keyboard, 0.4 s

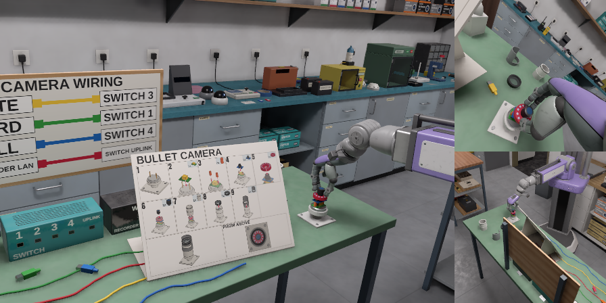R 315 504 1106, 2 100 -1, -47 2 88, 26, tips 15 27 122, 24 68 123, 7 68 123, -8 32 78, -18 32 70. Base. Camera 604, 3 35 94, 100 -8 0

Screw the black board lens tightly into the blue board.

> w1 q46 x1
